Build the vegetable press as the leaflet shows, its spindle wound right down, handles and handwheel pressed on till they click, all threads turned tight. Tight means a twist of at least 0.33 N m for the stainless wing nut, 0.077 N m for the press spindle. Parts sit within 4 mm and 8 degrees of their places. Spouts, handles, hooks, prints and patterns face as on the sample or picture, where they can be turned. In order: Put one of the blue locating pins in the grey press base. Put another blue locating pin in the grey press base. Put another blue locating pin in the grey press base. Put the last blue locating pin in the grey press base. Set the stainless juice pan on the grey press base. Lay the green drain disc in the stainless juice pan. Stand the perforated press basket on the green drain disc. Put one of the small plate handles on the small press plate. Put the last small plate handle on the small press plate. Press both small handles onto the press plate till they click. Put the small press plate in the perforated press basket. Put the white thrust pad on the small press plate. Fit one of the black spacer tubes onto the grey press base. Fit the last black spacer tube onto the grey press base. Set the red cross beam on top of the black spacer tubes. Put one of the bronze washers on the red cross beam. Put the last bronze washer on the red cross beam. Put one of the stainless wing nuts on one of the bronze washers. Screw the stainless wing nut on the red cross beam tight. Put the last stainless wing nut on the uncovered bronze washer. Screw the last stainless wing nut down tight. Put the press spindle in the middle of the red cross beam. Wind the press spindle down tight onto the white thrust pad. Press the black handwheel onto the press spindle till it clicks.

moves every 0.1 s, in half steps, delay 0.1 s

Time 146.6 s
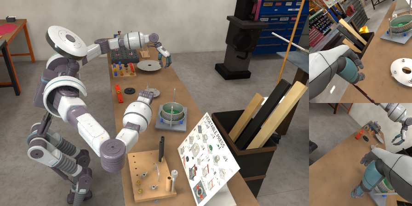C533 R486746588513599503477500597107t521494653i530621655m506621655e458703457 L528728758500600500412500547016t521460653i530424655m506424655e396687760

R522506389498496501500
R523504388
R522504389498496501500
R522504389
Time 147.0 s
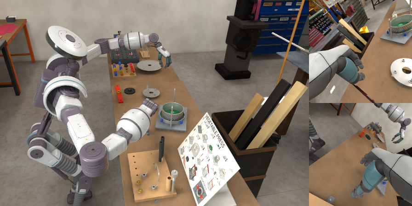C533 R491746565512599504475500597107t521494653i530621655m506621655e440695444 L528728758500600500412500547016t521460653i530424655m506424655e396687760

R522504389498496501500
R523504388498496501500
R525506389498496501500
R523506391
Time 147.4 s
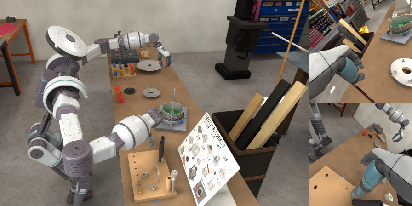C533 R497747541512599504471500596107t521494653i530621655m506621655e425688436 L528728758500600501412500547016t521460653i530424655m506424655e396687760

R522506389498496501500
R522506389e462484488
R522510389498496501500
R523510391499496498500
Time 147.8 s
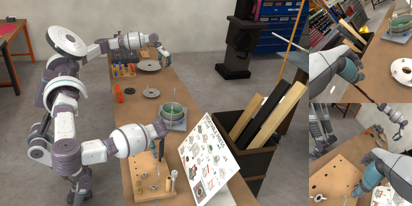C533 R502749518511599505469499595107t521494653i530621655m506621655e416682433 L528728758500600501412500547016t521460653i530424655m506424655e396687760

R521516395497496500500
R519518406
R515522431498498501500
R509520457
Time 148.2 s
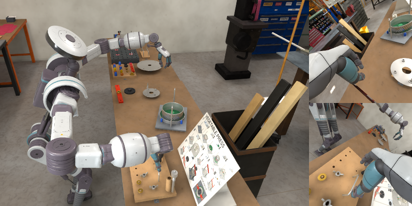C533 R507752497512599505467499594107t521494653i530621655m506621655e412680432 L528728758500600501412499547016t521460653i530424655m506424655e396687760

R504514482
R502506496
hold
R500500500
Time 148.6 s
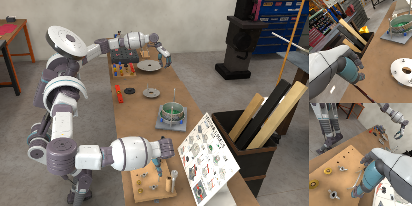C533 R508754494511599505466499594107t521494653i530621655m506621655e412680432 L528728758500600501412499547016t521460653i530424655m506424655e396687760

hold
hold
R502510499
R500522497499502498500
R499534498
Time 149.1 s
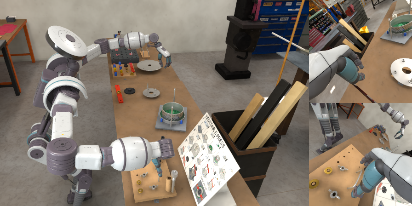C533 R508755494511599504467500594107t521494653i530621655m506621655e412680432 L528728758500600501412499547016t521460653i530424655m506424655e396687760

R500538500
R500532500
R500522500t500502500m500499500
R500512500t500506500i500496500m500495500
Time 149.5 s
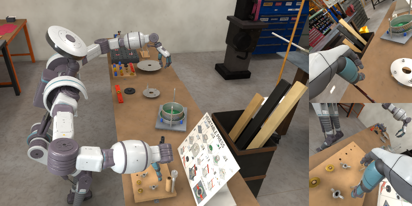C533 R508762493512599504467500594107t521494653i530621655m506621655e413681433 L528728758500600501412499547016t521460653i530424655m506424655e396687760

Rt500509500i500493500m500492500
Rt500505500i500490500m500490500
Rt500505500i500497500m500495500
Rt500504500i500497500m500496500
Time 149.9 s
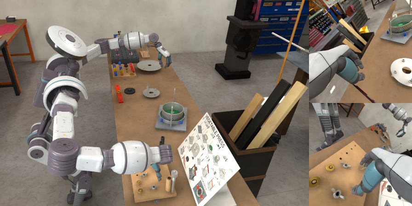C533 R508763493512599504467500594090t522502653i530612655m506613655e413681433 L528728758500600501412499547016t521460653i530424655m506424655e396687760

Rt500503500i500501500m500499500
Rt500506501i500498500m500498500
Rt500510500i500495500m500496499
R500498500t500511500
R500486500t500510500i500495500m500494499
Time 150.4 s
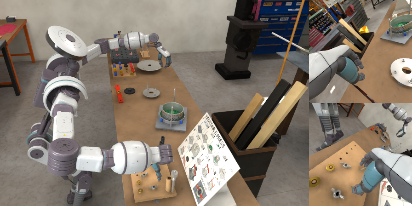C533 R508763493512599504467500594086t522505654i530610655m506613655e413681433 L528728758500600501412499547016t521460653i530424655m506424655e396687760

R500470503t499510500i500496500m500491500
R498458504t499507500i500498500m500492500
R497456510t499505500i500501500m500494500
R492464533t499503500i500503500
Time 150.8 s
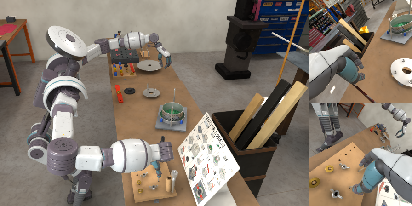C533 R508758494512599504467501594082t522507653i530605655m505614654e412680432 L528728758500600501412499547016t521460653i530424655m506424655e396687760

R487472561501502502500t499502500i500503500m501495500
R481482587501504502500i500503500
R477486602500504500500t499502500
R474492609500504500500t499503500
